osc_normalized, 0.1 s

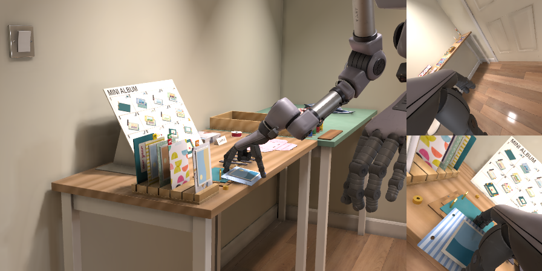R 244 -437 20, 1 -6 -100, 66 -75 5, 96, tips 15 -12 123, 26 106 124, 5 106 125, -11 40 66, -27 38 59. L 593 425 239, 0 0 -100, -100 0 0, 96, tips 15 12 123, 26 -105 124, 5 -106 125, -16 -106 122, -40 -102 103. Base. Camera 1124 891 439, -47 -86 -19, -88 48 1

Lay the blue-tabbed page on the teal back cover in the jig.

[0.004, 0.003, -0.006, -0.026, -0.018, -0.014, -1.00, 0.000, 0.000, 0.000, 0.000, 0.000, 0.000, 0.000, 0.000, 0.000, 0.000, 0.000, 0.000, 0.000, 0.000, 0.000, 0.000, 0.000, 0.000, 0.000, 0.000, 0.000, -1.00, 0.000, 0.000, 0.000, 0.000, 0.000, 0.000, 0.000, 0.000, 0.000, 0.000, 0.000, 0.000, 0.000, 0.000, 0.000, 0.000, 0.000, 0.000]
